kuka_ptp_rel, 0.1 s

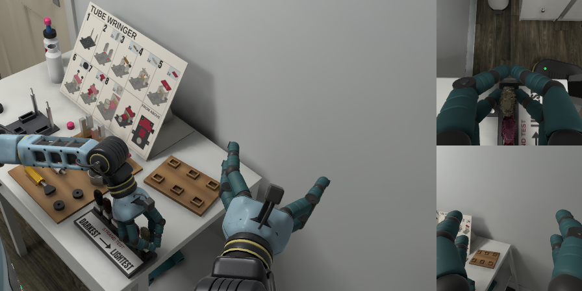R joints 34 67 1 137 76 -47 119, 471 -168 491, 78 62 -7, 61 -78 -13, 112, tips 19 -66 131, 19 66 131, -19 66 131, -19 -66 131. L joints 20 44 -38 123 -116 75 -116, 399 79 73, 13 -54 -83, -97 -23 -1, 0, tips 19 7 130, 19 -6 130, -19 -14 132, -19 14 131. Torso joints 735. Base. Camera 123 -477 980, 45 56 -69, 83 -56 8

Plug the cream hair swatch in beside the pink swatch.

L: PTP_REL {A1 -0.53, A2 0.32, A3 0.04, A4 0.20, A5 -0.51, A6 -0.81, A7 -0.37}
